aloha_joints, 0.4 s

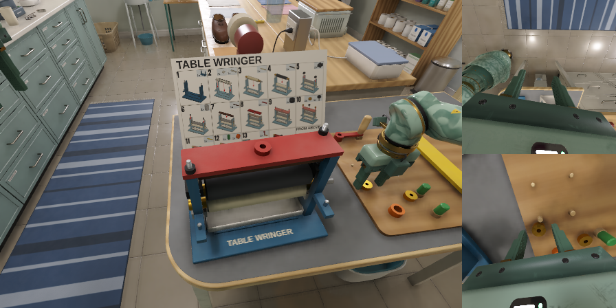R joints 99 44 -105 79 -114 88 -7, 573 -303 35, -1 -1 -100, 27 -96 0, 50. L joints 140 64 -117 83 -120 127 -116, 497 463 286, -1 1 -100, 100 5 0, 54. Torso joints 263. Base. Head 7 45. Camera 179 10 499, 70 8 -71, 12 -99 0
[2.449, 1.121, -2.044, 1.443, -2.101, 2.212, -2.029, 0.49, 1.721, 0.764, -1.830, 1.377, -1.997, 1.544, -0.115, 0.46, 0.263, 0.000, 0.000, 0.000, 0.117, 0.791]

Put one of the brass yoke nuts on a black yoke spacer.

[2.448, 1.121, -2.044, 1.442, -2.100, 2.212, -2.029, 0.49, 1.689, 0.756, -1.827, 1.361, -2.001, 1.512, -0.106, 0.46, 0.263, 0.000, 0.000, 0.000, 0.118, 0.791]
